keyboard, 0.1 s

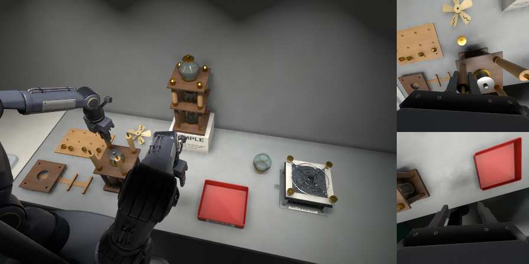R -113 836 477, 0 100 0, 91 0 -41, 70. L -414 844 690, 0 100 1, 88 0 -48, 21. Base. Camera 1887, -2 77 64, 100 2 0

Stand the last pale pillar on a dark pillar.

L> f3 x21
